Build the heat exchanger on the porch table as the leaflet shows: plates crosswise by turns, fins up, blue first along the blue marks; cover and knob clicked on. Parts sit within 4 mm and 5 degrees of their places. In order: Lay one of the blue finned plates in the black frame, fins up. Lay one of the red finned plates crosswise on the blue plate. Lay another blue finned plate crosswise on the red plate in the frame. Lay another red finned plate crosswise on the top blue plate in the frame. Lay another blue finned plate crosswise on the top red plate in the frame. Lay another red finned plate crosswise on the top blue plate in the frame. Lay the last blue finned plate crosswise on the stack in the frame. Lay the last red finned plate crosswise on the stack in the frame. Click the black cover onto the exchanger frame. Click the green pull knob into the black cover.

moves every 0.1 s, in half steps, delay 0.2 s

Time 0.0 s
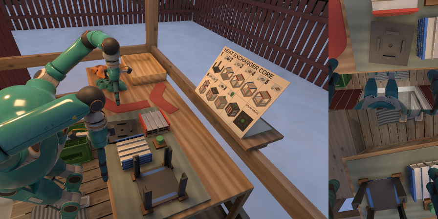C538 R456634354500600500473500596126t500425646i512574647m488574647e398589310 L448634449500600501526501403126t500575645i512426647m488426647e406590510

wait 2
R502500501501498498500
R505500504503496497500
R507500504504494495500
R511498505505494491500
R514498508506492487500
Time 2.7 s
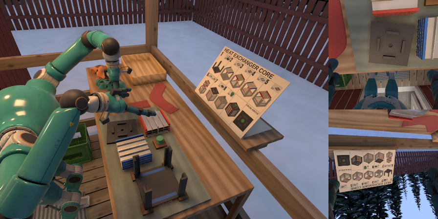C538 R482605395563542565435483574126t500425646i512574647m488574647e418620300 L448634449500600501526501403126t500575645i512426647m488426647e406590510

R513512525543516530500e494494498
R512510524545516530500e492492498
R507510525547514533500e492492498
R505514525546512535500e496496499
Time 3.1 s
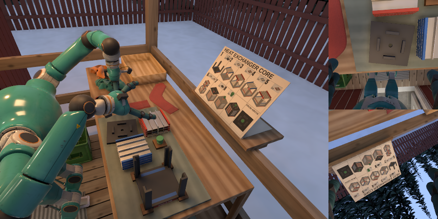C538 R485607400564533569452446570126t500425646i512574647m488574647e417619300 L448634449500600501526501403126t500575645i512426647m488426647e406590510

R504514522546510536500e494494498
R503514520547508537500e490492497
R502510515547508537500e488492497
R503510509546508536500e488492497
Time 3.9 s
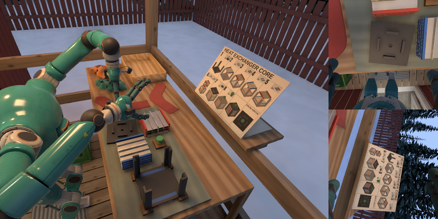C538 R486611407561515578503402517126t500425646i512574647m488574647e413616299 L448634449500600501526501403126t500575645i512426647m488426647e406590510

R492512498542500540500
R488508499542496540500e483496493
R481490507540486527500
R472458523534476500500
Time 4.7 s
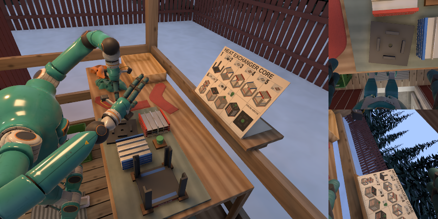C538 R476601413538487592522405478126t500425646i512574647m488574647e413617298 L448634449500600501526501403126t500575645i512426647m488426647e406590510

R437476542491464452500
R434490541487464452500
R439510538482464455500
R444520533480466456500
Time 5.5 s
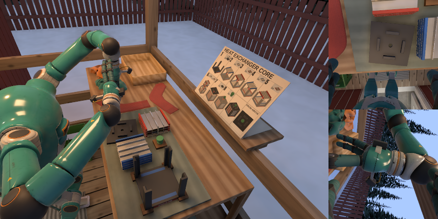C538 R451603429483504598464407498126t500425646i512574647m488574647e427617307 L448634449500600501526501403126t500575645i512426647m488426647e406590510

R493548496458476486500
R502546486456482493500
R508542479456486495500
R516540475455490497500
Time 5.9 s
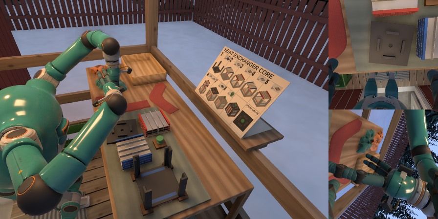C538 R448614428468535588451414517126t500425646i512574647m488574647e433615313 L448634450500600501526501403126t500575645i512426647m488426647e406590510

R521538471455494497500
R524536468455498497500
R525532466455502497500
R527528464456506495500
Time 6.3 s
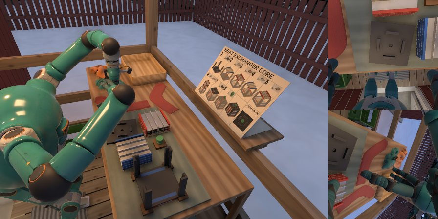C538 R453623421465562570448425541126t500425646i512574647m488574647e437611320 L448634450500600501526501403126t500575645i512426647m488426647e406590510

R530530463454508495500
R529534467452512492500
R527536473453514488500
R523532478458514487500
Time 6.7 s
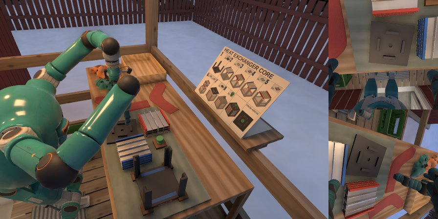C538 R459630413471584547449445567126t500425646i512574647m488574647e440607325 L448634449500600501526501403126t500575645i512426647m488426647e406590510

R522528482462514487500
R522522483467514486500
R519516485469514485500
R519512485473512486500
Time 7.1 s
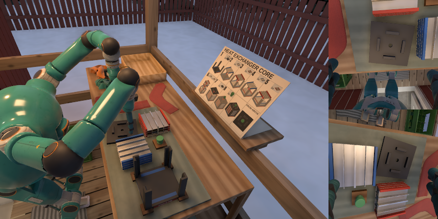C538 R464637408484596523453472584126t500425646i512574647m488574647e442604331 L448634449500600501526501403126t500575645i512426647m488426647e406590510

R517508486477510487500
R514504488483510489500
R511502491486508490500
R509502492488506492500
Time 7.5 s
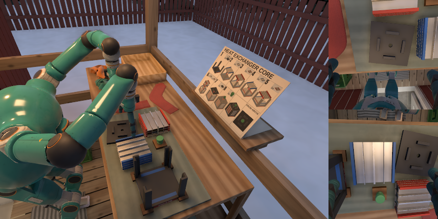C538 R468639404495600507459491591126t500425646i512574647m488574647e442601335 L448634450500600501526501403126t500575645i512426647m488426647e406590510

R508502494490506493500
hold
R502500499
hold
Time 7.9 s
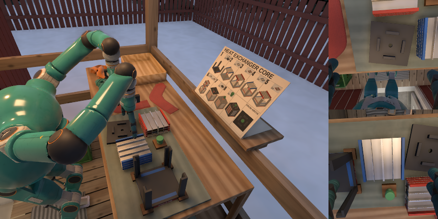C538 R470639403500600500463500593126t500425646i512574647m488574647e443600336 L448634450500600501526501403126t500575645i512426647m488426647e406590510

hold
hold
R500516500t500508500i500492500m500492500 L495500517
R500538500t500512500i500488500m500488500e500506494 L489500536
R501568502498500499500t500511500i500489500m500489500 L482500568
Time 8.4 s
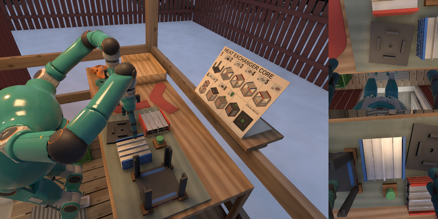C538 R470640403500600500462499593126t500427646i512571647m488571647e443601336 L447634451500600501526501403126t500575645i512426647m488426647e406590511

R501590502t500508499i500490499m500490499 L474500595
R503604503t500507500i500489500m500489500 L470500608
R504602501t500506500i500489500m500489500 L471500604e442512575
R502578501t500506500i500495500m500495500 L477500579
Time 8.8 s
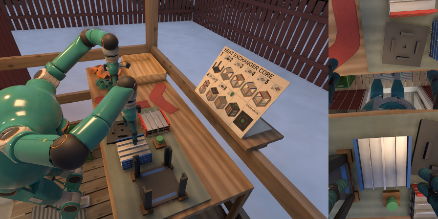C538 R471658403500600499462500593098t500441646i512556647m488556647e445606334 L442634469500600500526500403126t500575645i512426647m488426647e398593526

R500550500t500507500i500496500m500496500 L485500550
R500526500t500499500 L493500523
Rt500511501i500487500m500487500
Rt500503500i500499500m500499500 L500500500
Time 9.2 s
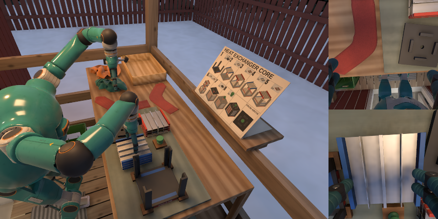C538 R471670403500600500462500593086t500447646i512549647m488549647e446610333 L439634481500600500526500403126t500575645i512426647m488426647e390595535

Rt500508500i500496500m500496500
R500502500t500500499i500496500m500496500
R500516500t500502500i500495500m500495500 L499500502
R500530500t500502500i500495500m500495500 L499500504
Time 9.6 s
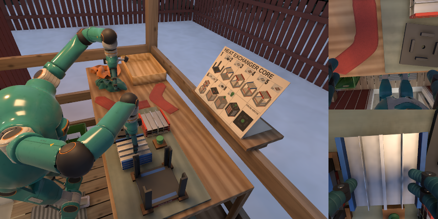C538 R471671403500600500462500593072t500453646i512542647m488542647e446610333 L439634481500600501526501403126t500575645i512426647m488426647e390595535

R500526500t500504500i500495500m500495500 L498500508
R500516500i500495500m500495500 L499500510
Rt500504500i500501500m500501500 L497500512
R500502500t500512499i500491499m500491499 L497500512
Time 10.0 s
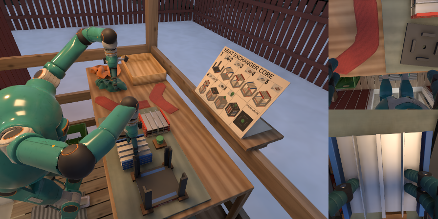C538 R471675403500600500463500593066t500455646i512538647m488538647e447612333 L439634483500600501526501403126t500575645i512426647m488426647e390595535

Rt500526495i500481496m500481496 L497500512
Rt500536490i500471493m500471493 L496500513
L496500513
R500498500t500536489i500470492m500470492 L497500512
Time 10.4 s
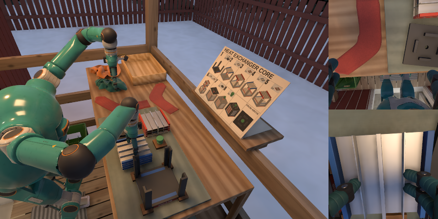C538 R471675403500600500463500593062t500458646i512537647m488537647e447612333 L438634485500600501526501403126t500575645i512426647m488426647e388596537

R500486500 L497500512
R500470500 L496500513
R499448502 L496500513
R501430498 L497500512
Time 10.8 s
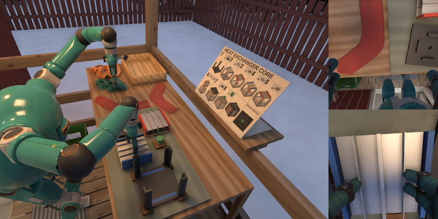C538 R471671403500600500462500593061t500459645i512537647m488537647e447611333 L437634488500600501526501403126t500575645i512426647m488426647e386596539

R505418491e484468497 L497500512
R509416478 L497500512
R517424457500500500500 L497500512
R525434438 L497500512
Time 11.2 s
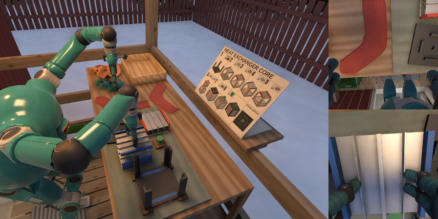C538 R472656401500600500463500593061t500459645i512537647m488537647e444606333 L436634490500600501526501403126t500575645i512426647m488426647e385597540

R528456427 L497500512
R531476424 L496500513
R532492422 L496500513
R532498422 L496500513
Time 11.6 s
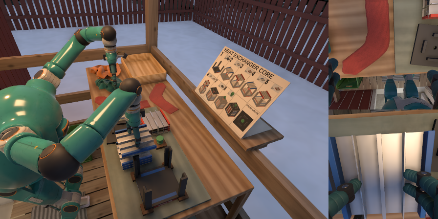C538 R477646387500600500462500593061t500459645i512537647m488537647e439605325 L436634493500600501526501403126t500575645i512426647m488426647e383598542

R532500422 L497500512
R531502424e479506471 L497500512e489496503
R530506426 L497500512
R526510433 L497500512
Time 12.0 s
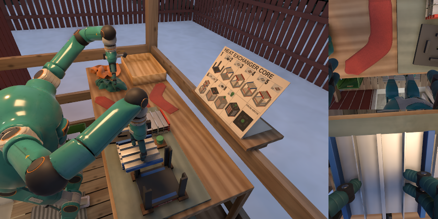C538 R484646370500600500462499593061t500459645i512537647m488537647e434608318 L435634496500600501526501403126t500575645i512426647m488426647e381598543

R519516449 L498500508
R514516469 L498500506
R506512485
hold
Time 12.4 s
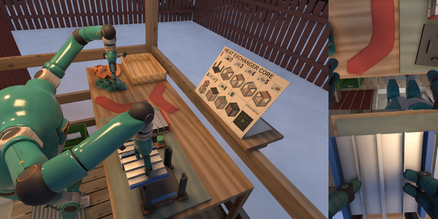C538 R489650358500600500462500593061t500459645i512537647m488537647e432610314 L434634498500600501526501403126t500575645i512426647m488426647e380598544

hold
hold
R511498505
R522500511
R534500518
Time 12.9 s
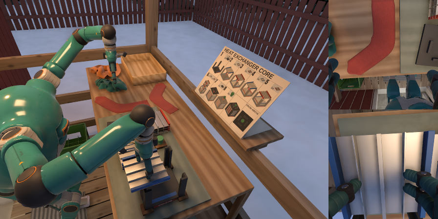C538 R489650358500600500462500593061t500459645i512537647m488537647e432610315 L434634498500600501526501403126t500575645i512426647m488426647e380598544

R544502521
R546502522
R540504520
R523504513
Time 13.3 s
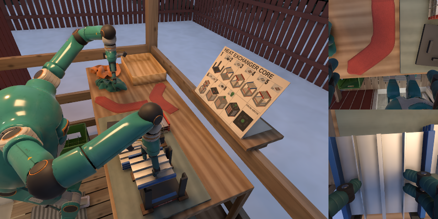C538 R497650362500600500463500593061t500459645i512537647m488537647e439610322 L434634498500600501526501403126t500575645i512426647m488426647e380598544

R509508505 L500500500
R502512501
R500516500
R500516500
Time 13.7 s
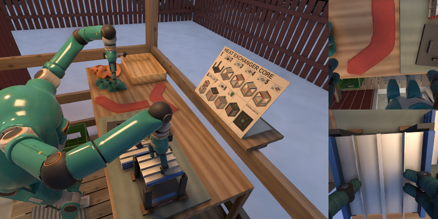C538 R501652364500600500462500593061t500459645i512537647m488537647e441611324 L434634498500600501526501403126t500575645i512426647m488426647e380598544

R500518500
R500530500
R500544500e497508491
R501560498e498510491
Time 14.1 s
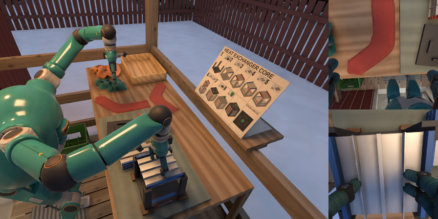C538 R501656364500600500462500593061t500459645i512537647m488537647e441612323 L435634498500600501526501403126t500575645i512426647m488426647e380598544

R500570500
R501578498
R500574500
R500560500
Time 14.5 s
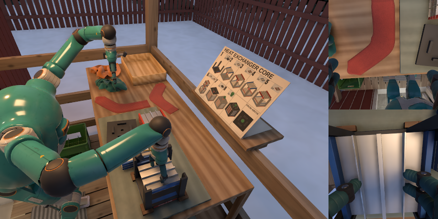C538 R501670364500600500463500593061t500459645i512537647m488537647e441616321 L434634498500600501526501403126t500575645i512426647m488426647e380598544

R500538500
R500522500
R500514500
R500510500
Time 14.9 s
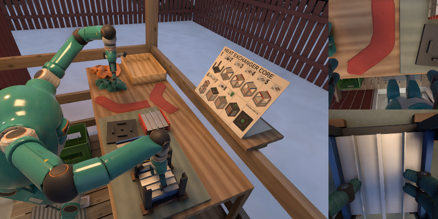C538 R502681364500600500462500593061t500459645i512537647m488537647e441619321 L434634498500600501526501403126t500575645i512426647m488426647e380598544

R500506500
hold
R500500500
hold
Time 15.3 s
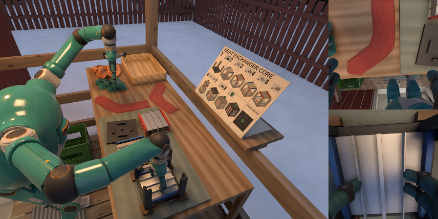C538 R502683364500600500463500593061t500459645i512537647m488537647e441619321 L435634498500600501526501403126t500575645i512426647m488426647e380598544

hold
R500502500t500519497i500484497m500484497
Rt500501500i500499500m500499500
R500494500t500499500i500501500m500501500
R500482500t500498500i500503500m500503500
R500462500t500497500i500503500m500503500
R500448500t500493500i500509500m500509500
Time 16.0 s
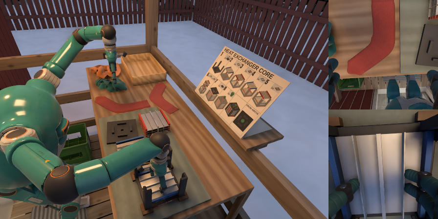C538 R502681364500600500463500593067t500456645i512539647m488540647e441619321 L435634498500600501526501403126t500575645i512426647m488426647e380598544

R499442504498498499500t500495500i500509500
R499440510500492500500
R496440526500482500500m500503500
R495440544500472500500i500501500e510476528
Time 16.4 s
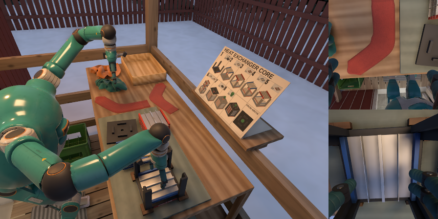C538 R502670365500600500460500592080t500451645i512548647m488547647e441616322 L434634498500600501526501403126t500575645i512426647m488426647e380598544

R494440563500464500500e517474541
R492440575500462500500e521472550
R490440583500462500500
R490440583498464499500
